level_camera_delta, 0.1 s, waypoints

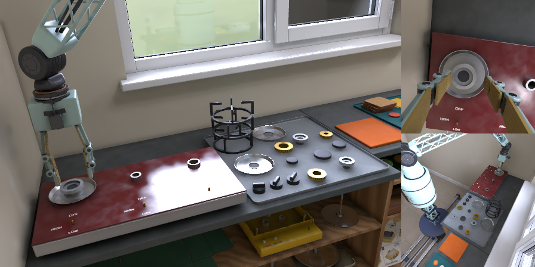R -415 521 885, -1 100 0, 95 1 30, 80. Base. Camera 1409, -3 43 90, 100 7 0

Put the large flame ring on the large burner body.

R571481518499500499503 B500500500
